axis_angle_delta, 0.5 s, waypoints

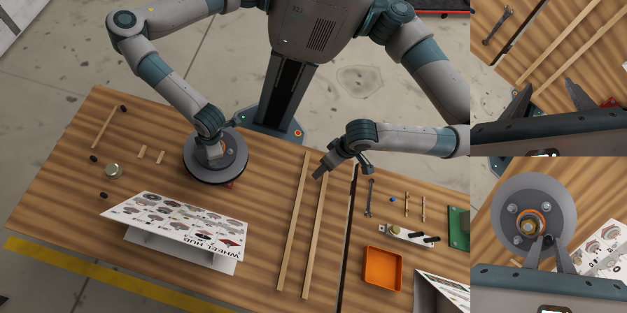R 586 -197 161, 0 0 -100, 82 57 0, 28. L 506 199 178, 0 0 -100, 80 -60 0, 80. Base. Camera 932 -59 1044, -39 -6 -92, -29 95 6

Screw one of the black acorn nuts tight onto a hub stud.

right position: 0.0 0.0 0.1; rotation: 0.00 0.00 1.00 75.0
left position: 0.0 0.0 0.0
base: 0.0 0.0 0.0
